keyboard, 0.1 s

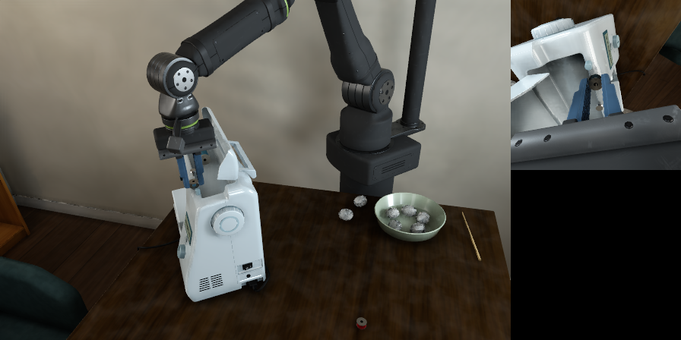R -166 448 695, 0 100 0, -95 0 -30, 18. Camera 726, -4 53 85, 100 8 0

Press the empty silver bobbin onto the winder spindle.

> z19
